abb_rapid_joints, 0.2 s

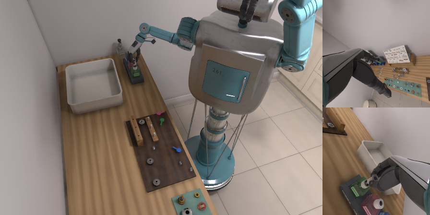R joints -42 10 90 92 80 -78 -61, -37 -631 160, 5 -3 -100, 92 -39 6, 11, tips 17 32 124, 25 58 125, 7 59 125. L joints 153 -9 -60 19 66 -110 27, 415 60 867, 19 0 -98, -98 0 -19, 96, tips 15 12 123, 21 -106 124, 4 -106 125. Torso joints 435. Base. Camera 1007 134 1133, -59 -31 -75, -47 88 0
T_ROB_R: MoveAbsJ [-41.6,10.0,90.5,91.7,79.6,-77.6,-60.7], vmax, fine, tool0;
T_ROB_R: g_MoveTo 10.9;
T_ROB_R: Set_thumb [16.8,32.4,123.7];
T_ROB_R: Set_index [24.5,57.8,125.2];
T_ROB_R: Set_middle [6.7,58.9,125.1];
T_ROB_L: MoveAbsJ [152.5,-8.7,-59.7,18.9,66.5,-110.3,26.6], vmax, fine, tool0;
T_ROB_L: g_MoveTo 96.0;
T_ROB_L: Set_thumb [15.2,12.0,123.1];
T_ROB_L: Set_index [21.2,-105.7,124.2];
T_ROB_L: Set_middle [4.1,-106.2,125.3];
Set_torso [435.2];
Set_base [0.0,0.0,0.0];

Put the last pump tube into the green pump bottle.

T_ROB_R: MoveAbsJ [-40.6,9.7,89.4,89.8,79.0,-76.3,-62.7], vmax, fine, tool0;
T_ROB_R: g_MoveTo 0.0;
T_ROB_R: Set_thumb [17.7,43.0,120.3];
T_ROB_R: Set_index [23.3,52.9,123.5];
T_ROB_R: Set_middle [6.3,53.5,122.6];
T_ROB_L: MoveAbsJ [152.5,-8.7,-59.7,19.0,66.5,-110.3,26.7], vmax, fine, tool0;
